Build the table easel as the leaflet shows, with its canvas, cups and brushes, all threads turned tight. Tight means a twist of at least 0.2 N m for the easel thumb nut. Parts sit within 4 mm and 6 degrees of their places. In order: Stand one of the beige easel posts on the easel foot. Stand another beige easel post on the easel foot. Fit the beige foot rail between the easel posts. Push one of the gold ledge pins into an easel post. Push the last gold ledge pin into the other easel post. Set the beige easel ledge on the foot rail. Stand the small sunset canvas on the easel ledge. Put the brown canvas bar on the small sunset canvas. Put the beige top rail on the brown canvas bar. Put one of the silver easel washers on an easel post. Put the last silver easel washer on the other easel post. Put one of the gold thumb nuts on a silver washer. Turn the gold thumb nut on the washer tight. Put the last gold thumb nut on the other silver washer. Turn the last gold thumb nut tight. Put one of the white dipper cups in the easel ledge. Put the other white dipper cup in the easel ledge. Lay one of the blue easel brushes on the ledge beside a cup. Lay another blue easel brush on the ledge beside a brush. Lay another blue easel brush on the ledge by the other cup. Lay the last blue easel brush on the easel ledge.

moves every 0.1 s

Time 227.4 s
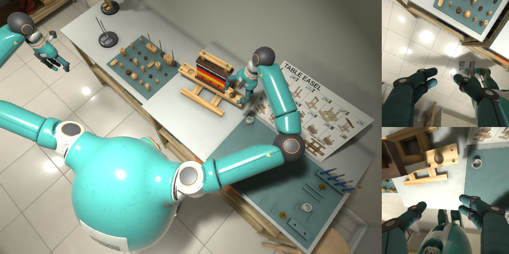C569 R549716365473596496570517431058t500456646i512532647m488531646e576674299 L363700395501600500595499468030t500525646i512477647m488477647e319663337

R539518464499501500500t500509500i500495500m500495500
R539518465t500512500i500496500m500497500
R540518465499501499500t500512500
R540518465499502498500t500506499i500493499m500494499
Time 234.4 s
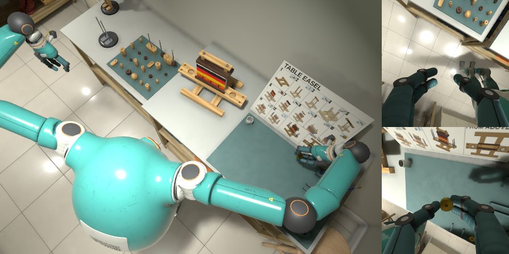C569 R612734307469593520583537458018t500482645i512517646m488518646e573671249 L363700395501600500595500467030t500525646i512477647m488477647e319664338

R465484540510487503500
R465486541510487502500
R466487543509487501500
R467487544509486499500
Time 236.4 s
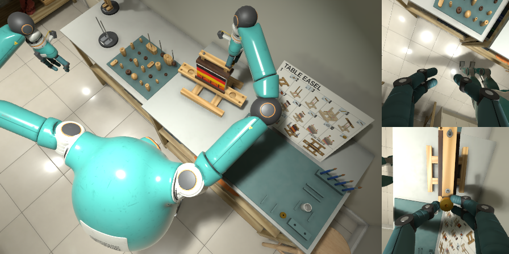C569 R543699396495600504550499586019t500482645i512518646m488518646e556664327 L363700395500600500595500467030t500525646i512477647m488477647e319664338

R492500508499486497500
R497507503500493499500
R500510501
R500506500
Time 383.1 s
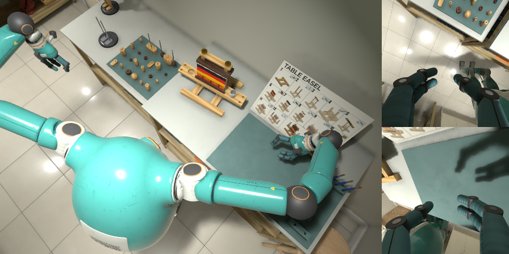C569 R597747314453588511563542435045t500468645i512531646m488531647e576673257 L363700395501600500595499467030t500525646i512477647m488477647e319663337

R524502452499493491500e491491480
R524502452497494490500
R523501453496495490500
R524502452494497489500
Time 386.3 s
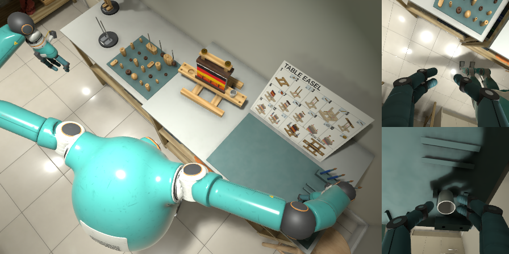C569 R624763255490598482583498445039t500471645i512528646m488528647e570667246 L363700395501600500595500468030t500525646i512477647m488477647e319663337

Rt500505499i500497499m500496499
Rt500505500i500496500m500495500
Rt500504500m500495500
Rt500504501
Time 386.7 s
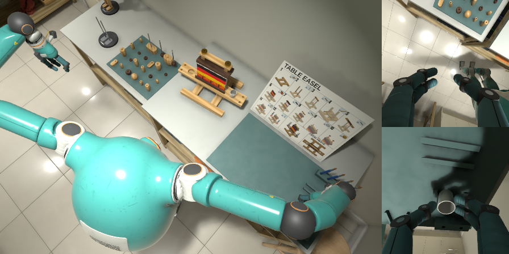C569 R624763255490598482583498445031t500476645i512524646m488523646e570667246 L363700395501600500595500467030t500525646i512477647m488477647e319663337

Rt500504500i500496500m500496500
Rt500501500i500499500m500499500
Rt500505498i500496499m500496499
Rt500508497i500494498m500494498
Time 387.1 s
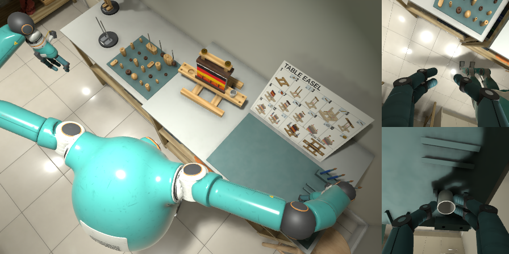C569 R624763255490598482583498445027t500478645i512522646m488522646e570667246 L363700395501600500595500467030t500525646i512477647m488477647e319663337

hold
Ri500494499m500494499
hold
hold
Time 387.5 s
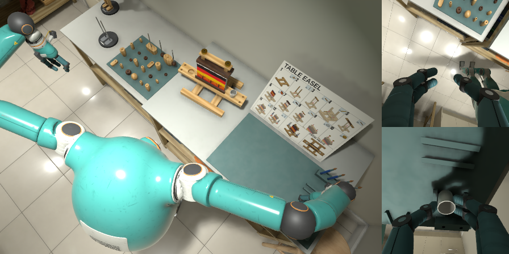C569 R624763255490598482583498445025t500479645i512521646m488521646e570667246 L363700395501600500595500467030t500525646i512477647m488477647e319663337

R500493501501499500500t500507498m500494498
R498486503501498500500
R493484508501496501500
R488486515502493502500
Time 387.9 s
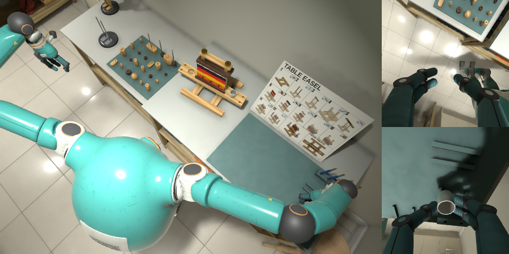C569 R623758257490598483585500448025t500478645i512521646m488520646e568665244 L363700394501600500595500468030t500525646i512477647m488477647e319663337

R480487525503490502500
R472486532504488503500
R466486536505487504500e491494490
R465487538505486504500e492497491
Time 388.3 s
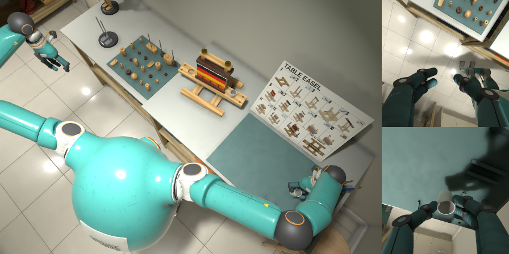C569 R610752272488598487594507466025t500478645i512521646m488520646e564662240 L363700395500600500595500467030t500525646i512477647m488477647e319663337

R464489539505486503500e494497494
R463489538505487503500e496497496
R462490538506487503500e499499498
R462491538506486504500e501501500
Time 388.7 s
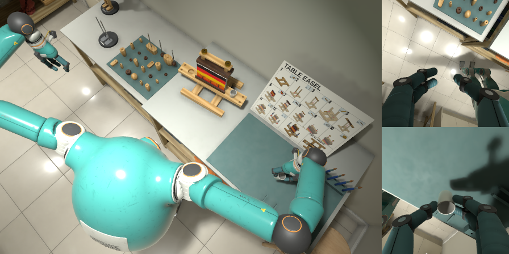C569 R596748287487599491598511484025t500478645i512521646m488520646e562661238 L363700395501600500595500468030t500525646i512477647m488477647e319663337

R463492538506486503500e504503503
R462492538506485503500e506505505
R462493538506485502500
R462494537506486502500
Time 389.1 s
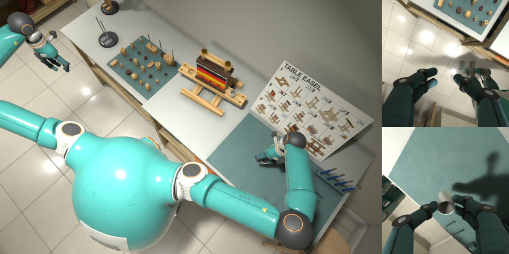C569 R577745306485599497598515510025t500478645i512521646m488520646e565662240 L363700395500600500595500467030t500525646i512477647m488477647e319663337

R461494537506486502500
R461494537506485502500
R461494537506485502500
R461495537506485501500
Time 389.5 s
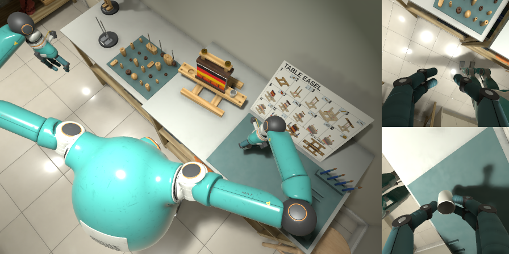C569 R560742322483598501593516532025t500478645i512521646m488520646e570666248 L363700395500600500595500467030t500525646i512477647m488477647e319663337

R461495537507485500500
R461495537507484500500
R461496537507484500500
R460497537507484500500i500494498
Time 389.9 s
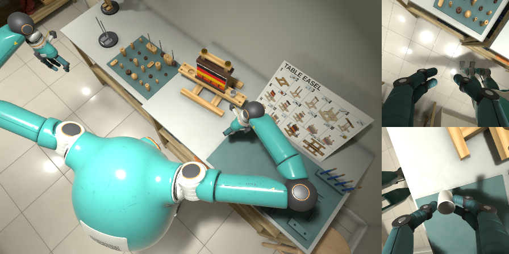C569 R545741337482598506584512552025t500478645i512521646m488520646e577673263 L363700394500600500595500467030t500525646i512477647m488477647e319663337

R460497537506484499500
R461497537506484498500e505516553
R462497538507484497500e500514555
R462497539507483497500
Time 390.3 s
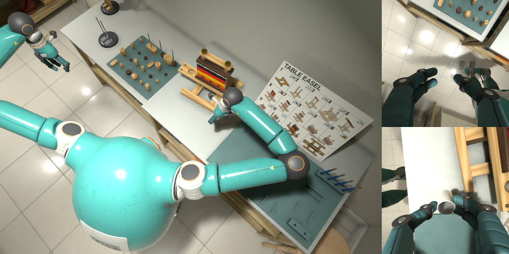C569 R526740355483598511567503574025t500478645i512521646m488520646e580681286 L363700395500600500595500467030t500525646i512477647m488477647e319663337

R462498539506483496500
R463498540506483495500
R465498542506483494500
R466499543505483493500e473504555
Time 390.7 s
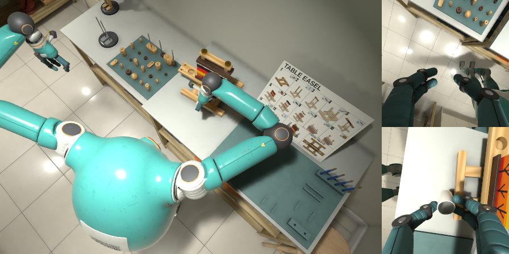C569 R512739371487598515548493587025t500478645i512521646m488520646e573687312 L363700395500600500595500468030t500525646i512477647m488477647e319663337

R468499544504483491500
R471498546503483490500
R475498548501483489500
R480497551500483487500
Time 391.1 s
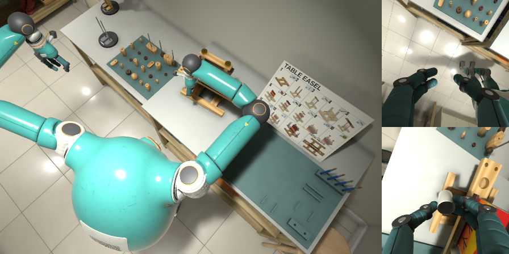C569 R499738394498599515519485597025t500478645i512521646m488520646e557687334 L363700395500600500595500467030t500525646i512477647m488477647e319663337

R487497553498484486500
R493497554496485486500
R501497550494486487500
R507498544494487488500
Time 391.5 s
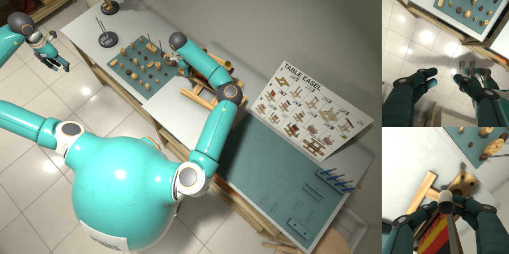C569 R498737416515599509495492600025t500478645i512521646m488520646e534685350 L363700395500600500595500467030t500525646i512477647m488477647e319663337

R508501531495489491500
R506504518497490494500
R505508508499494497500
R502511503500498499500
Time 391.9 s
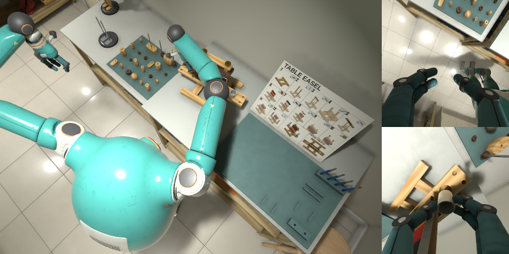C569 R500740423521598506482497598025t500478645i512521646m488520646e523685354 L363700395501600500595500467030t500525646i512477647m488477647e319663337

R501509501
hold
hold
hold
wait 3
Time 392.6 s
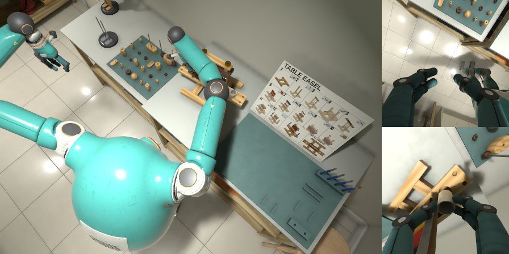C569 R500741423521597506482497598025t500478645i512521646m488520646e523686354 L363700395501600500595500467030t500525646i512477647m488477647e319663337

R500504500501500502500
R500507499501500503500
R501508499501500503500
R501506500501499503500
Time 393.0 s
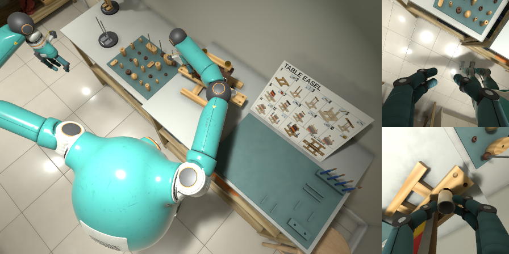C569 R500744423518598508483495598025t500478645i512521646m488520646e525687354 L363700395501600500595500467030t500525646i512477647m488477647e319663337

R500505500
R500504500
R500503500
R500503500
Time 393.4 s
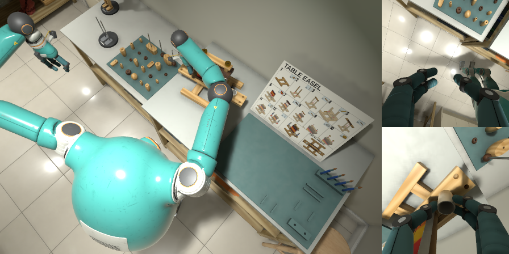C569 R500745423517598508482495598025t500478645i512521646m488520646e526688353 L363700395501600500595500468030t500525646i512477647m488477647e319663337

hold
hold
hold
R500502501
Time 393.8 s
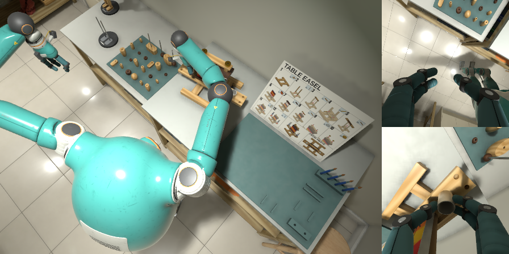C569 R500746423517598508482495598025t500478645i512521646m488520646e526689353 L363700395501600500595500467030t500525646i512477647m488477647e319663337

R500505501
R500507500
R500506500
hold
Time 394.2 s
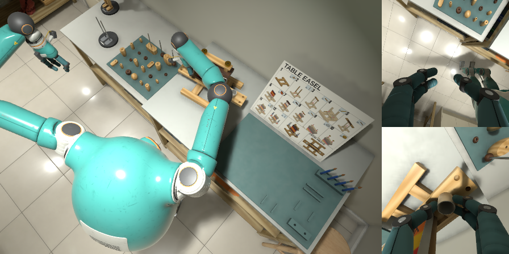C569 R500748423517598508482495598025t500478645i512521646m488520646e526690353 L363700395501600500595500467030t500525646i512477647m488477647e319663337

R500501500
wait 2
Rt500503499i500497499m500497499
Rt500499500i500499500m500500501
Rt500498500i500502500m500502500
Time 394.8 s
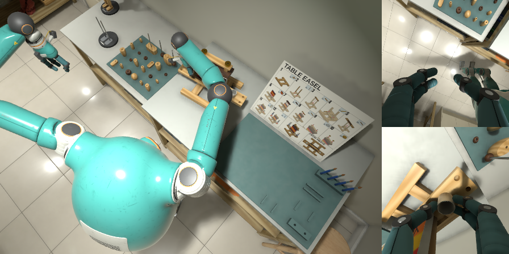C569 R500749423517598508482495598026t500477645i512521646m488521646e526690353 L363700395501600500595500467030t500525646i512477647m488477647e319663337

Rt500497500i500503500m500503500
Rt500497500i500504500m500504500
Rt500495500i500506500m500506500
hold
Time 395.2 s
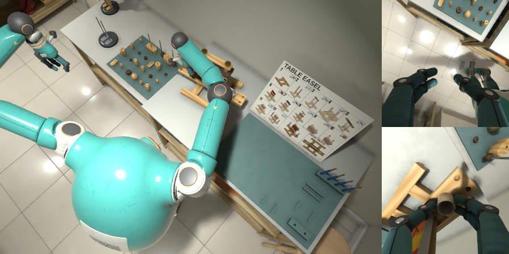C569 R500749423517598508482495598032t500474645i512524646m488524646e526690353 L363700395501600500595500467030t500525646i512477647m488477647e319663337

Rt500497500m500504500
hold
Rt500499500
Rm500501500
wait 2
R498490499
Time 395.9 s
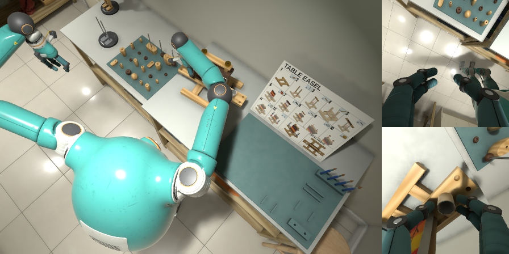C569 R500749423517598508482495598041t500471645i512528646m488529646e526690353 L363700395501600500595500467030t500525646i512477647m488477647e319663337

R497480498
R496477496
R496482494501501500500
R497489486502500501500
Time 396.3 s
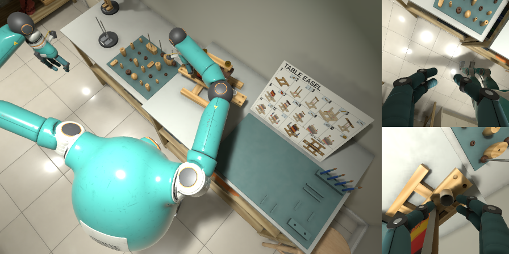C569 R499740421517598509482494598041t500471645i512528646m488529646e527686353 L363700395501600500595500468030t500525646i512477647m488477647e319663337

R499495476504499502500
R503499464506499502500
R506501453506500502500
R511503448506503502500
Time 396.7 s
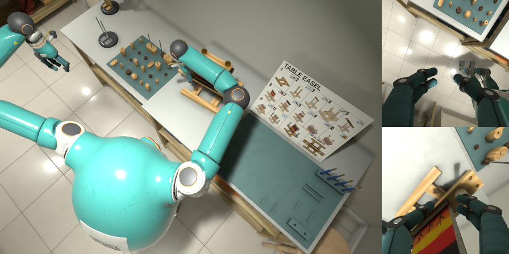C569 R499739407515597517482486597041t500471645i512529646m488529646e543684345 L363700395501600500595499467030t500525646i512477647m488477647e319663337

R516504447506507502500
R522504448506512500500
R526504450506516499500
R530504453506519498500
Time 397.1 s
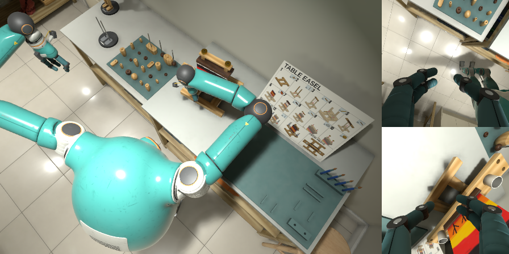C569 R508740385518595525497475597041t500471645i512529646m488529646e560684331 L363700395501600500595499467030t500525646i512477647m488477647e319663337

R534505456506522497500
R537504459507526496500
R538504462509528495500
R540504464510530494500e515496473
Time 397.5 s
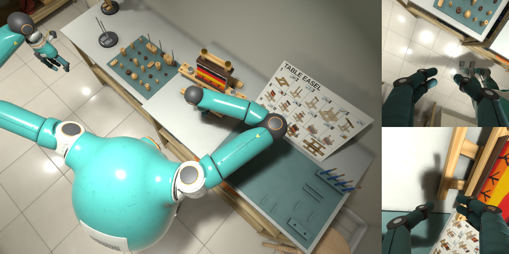C569 R524742366533591526530463588041t500471645i512529646m488529646e570683317 L363700395501600500595499468030t500525646i512477647m488477647e319663337

R542504466511532494500
R544504469513533493500
R545505471514534492500
R546505472515534492500
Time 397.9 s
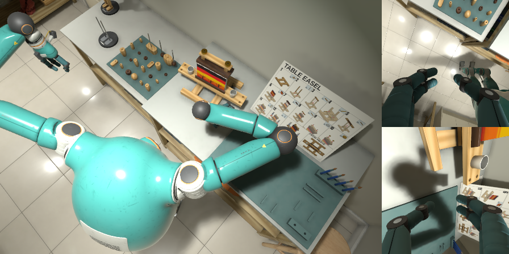C569 R543744352555581521561445557041t500471645i512529646m488529646e575684306 L363700394501600500595499467030t500525646i512477647m488477647e319663337

R547504474517534491500
R547504475518534489500
R547505477519534488500e505503482
R548506478519534486500e503494488
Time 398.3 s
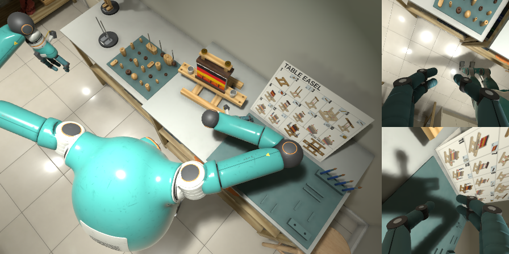C569 R561745342572569509568427512041t500471645i512529646m488529646e579686295 L363700394501600500595499468030t500525646i512477647m488477647e319663337

R549505478520533484500e500487494
R549505478521532483500e499487498
R550504479522531482500e498489500
R550507479521529480500e498495504 Le500502501
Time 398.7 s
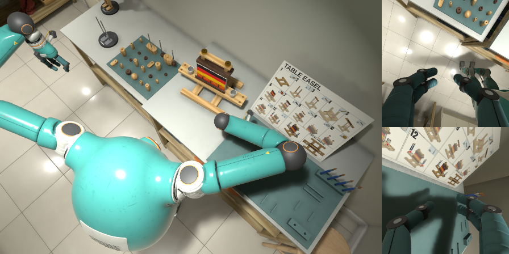C569 R586747330587547485536418455041t500471645i512529646m488529646e579681293 L362700395501600500595500468030t500525646i512477647m488477647e319663337

R549507479521528479500e499500506
R549507479521526478500e500506506
R549506479521525476500e500509505
R549510478520524475500e501517507
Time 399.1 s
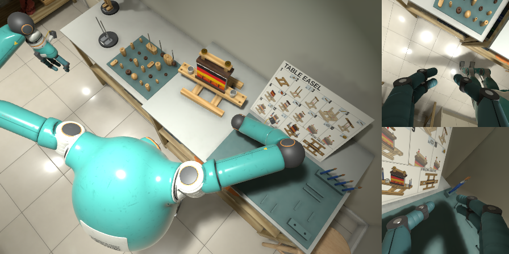C569 R605749321589527463492430429041t500471645i512529646m488529646e578683296 L363700395501600500595500468030t500525646i512477647m488477647e319664337

R549509478520522474500e501520507
R548510475519520473500e501522506
R547509473519519473500e500522507
R543508473519515475500e501521501
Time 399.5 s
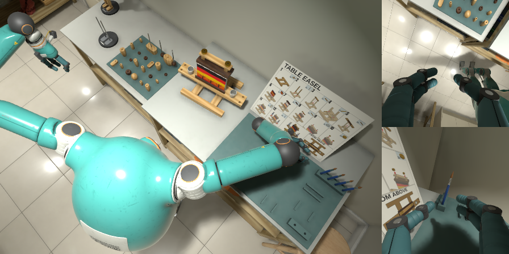C569 R628752308578504437440471425041t500471645i512529646m488529646e579692299 L363700395501600500595500467030t500525646i512477647m488477647e319663337

R537507473518510479500e502516496
R526505478513505487500
R516502486506502495500
R508501493502500499500
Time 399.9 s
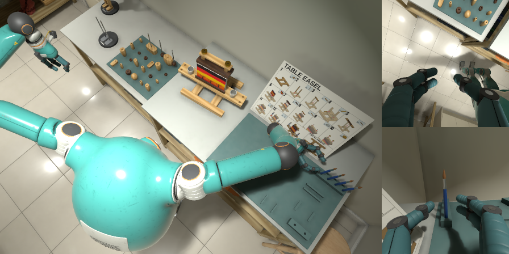C569 R640753299571499430430499429041t500471645i512529646m488529646e579696297 L363700394501600500595500467030t500525646i512477647m488477647e319664337

hold
R500500500
hold
Rt500502500i500497500m500497500
Rt500504500i500496500m500495500
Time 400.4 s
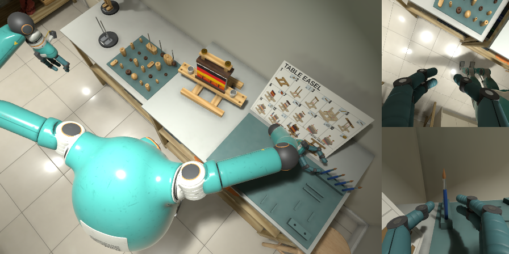C569 R641753298571500430430499429040t500471645i512528646m488529646e580696296 L363700395501600500595500468030t500525646i512477647m488477647e319664337

Ri500496500
Rt500504500i500496500m500495500
Rt500504500i500496500m500495500
Ri500496500
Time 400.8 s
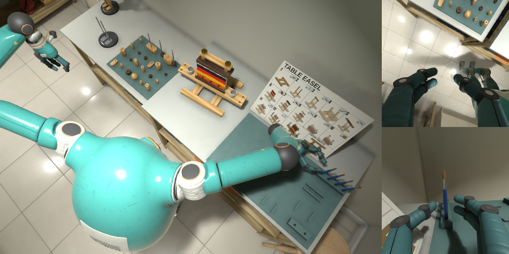C569 R641753298571500430430499429030t500476645i512523646m488523646e580696296 L363700395501600500595500467030t500525646i512477647m488477647e319664337

Rt500499500i500500501m500500501
Rt500504499i500496499m500496499
Rt500501501i500498500m500499500
Rt500504499i500496499m500496499
Rt500500501i500500501m500500501
Rt500503499i500498499m500497499
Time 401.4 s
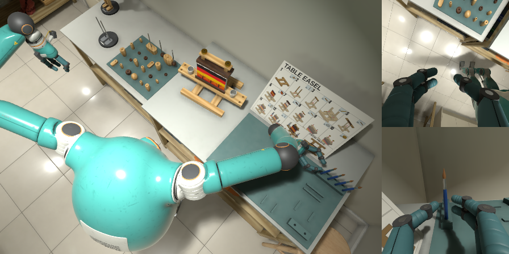C569 R641753298571500430430499429022t500480645i512519646m488518646e580696296 L363700395501600500595500467030t500525646i512477647m488477647e319664337

Rt500500501i500501501m500501501
Rm500501500
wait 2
R505500495
R510500491
R511500490
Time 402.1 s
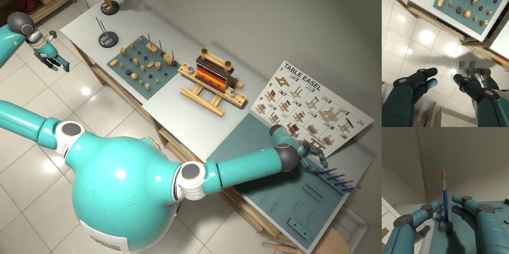C569 R643753296571500430430499429024t500479646i512520647m488520647e580696295 L363700395501600500595500467030t500525646i512477647m488477647e319664337

R510500491
R509500492
R507500493
R504500496
